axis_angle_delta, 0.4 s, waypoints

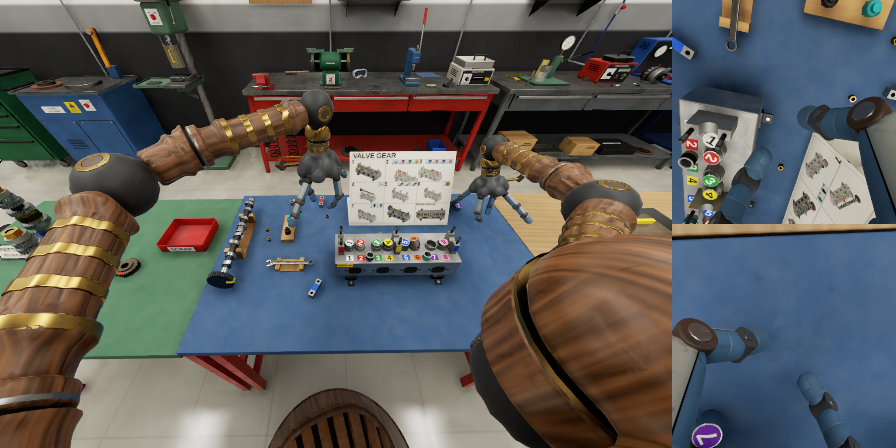R 544 -857 47, -30 -12 -95, -36 93 0, 46, tips 0 -33 179, 146 0 157, 0 33 179, -144 0 160. L 667 -186 221, 0 0 -100, 79 61 0, 42, tips 0 31 179, 146 0 157, 0 -31 179, -146 0 157. Base. Head -20 45. Camera 113 -33 694, 66 -24 -71, -35 -94 0

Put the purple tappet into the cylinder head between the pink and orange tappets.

right position: -1.5 -0.6 0.4; rotation: 0.60 0.69 -0.41 0.2; index: 0.0 0.0 0.0; middle: 0.0 0.0 0.0; ring: -0.5 0.0 -0.6
left position: 0.0 0.0 0.0; gripper: 4.3; thumb: 0.0 0.0 0.0; index: -0.1 0.0 0.0; middle: 0.0 0.0 0.0; ring: 0.1 0.0 0.0
base: 0.0 0.0 0.0
